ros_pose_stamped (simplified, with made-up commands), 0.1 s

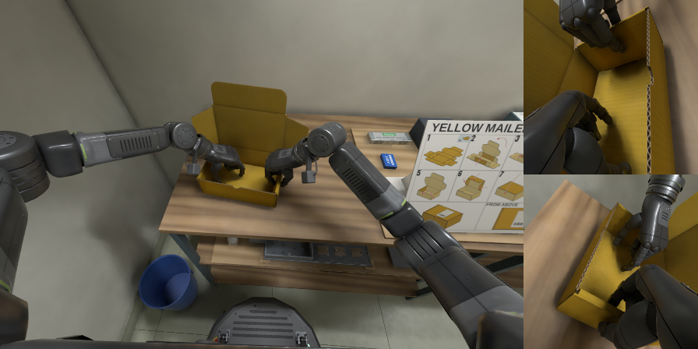R 468 -32 866, 1 -1 -100, 29 96 -1, 4, tips 14 31 124, 17 56 124, 7 46 60, -10 43 57, -22 42 51. L 511 121 837, 1 -1 -100, -33 94 -1, 38, tips 16 -10 124, 16 -83 125, 6 -43 73, -10 -40 65, -21 -39 58. Base. Head 2 50. Camera 76 4 1402, 62 2 -79, 3 -100 0
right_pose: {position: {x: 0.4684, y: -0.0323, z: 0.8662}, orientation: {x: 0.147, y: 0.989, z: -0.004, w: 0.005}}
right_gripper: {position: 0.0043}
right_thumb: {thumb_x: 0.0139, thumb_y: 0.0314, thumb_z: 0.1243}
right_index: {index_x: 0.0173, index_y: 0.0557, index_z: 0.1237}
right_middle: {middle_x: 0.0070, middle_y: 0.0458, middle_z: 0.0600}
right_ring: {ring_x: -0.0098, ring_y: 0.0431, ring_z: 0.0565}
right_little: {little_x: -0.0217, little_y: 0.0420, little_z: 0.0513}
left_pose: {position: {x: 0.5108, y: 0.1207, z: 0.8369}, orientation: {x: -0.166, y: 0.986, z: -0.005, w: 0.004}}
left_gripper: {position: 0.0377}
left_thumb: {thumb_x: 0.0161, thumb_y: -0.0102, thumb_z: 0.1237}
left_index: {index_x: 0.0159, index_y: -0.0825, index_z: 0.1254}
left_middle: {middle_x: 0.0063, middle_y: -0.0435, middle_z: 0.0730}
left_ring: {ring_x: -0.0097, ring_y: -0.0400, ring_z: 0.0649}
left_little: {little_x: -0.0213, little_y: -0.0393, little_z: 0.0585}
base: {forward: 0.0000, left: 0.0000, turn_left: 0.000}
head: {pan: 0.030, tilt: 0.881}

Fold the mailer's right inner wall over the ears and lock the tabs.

right_pose: {position: {x: 0.4684, y: -0.0349, z: 0.8633}, orientation: {x: 0.149, y: 0.989, z: 0.000, w: 0.000}}
right_gripper: {position: 0.0002}
right_thumb: {thumb_x: 0.0185, thumb_y: 0.0625, thumb_z: 0.1106}
right_index: {index_x: 0.0208, index_y: 0.0326, index_z: 0.1119}
right_middle: {middle_x: 0.0069, middle_y: 0.0447, middle_z: 0.0626}
right_ring: {ring_x: -0.0098, ring_y: 0.0432, ring_z: 0.0563}
right_little: {little_x: -0.0213, little_y: 0.0421, little_z: 0.0514}
left_pose: {position: {x: 0.5069, y: 0.1253, z: 0.8156}, orientation: {x: -0.166, y: 0.986, z: 0.001, w: 0.001}}
left_gripper: {position: 0.0371}
left_thumb: {thumb_x: 0.0148, thumb_y: -0.0110, thumb_z: 0.1249}
left_index: {index_x: 0.0145, index_y: -0.0823, index_z: 0.1258}
left_middle: {middle_x: 0.0063, middle_y: -0.0435, middle_z: 0.0724}
left_ring: {ring_x: -0.0097, ring_y: -0.0399, ring_z: 0.0649}
left_little: {little_x: -0.0206, little_y: -0.0393, little_z: 0.0578}
base: {forward: 0.0000, left: -0.0001, turn_left: 0.000}
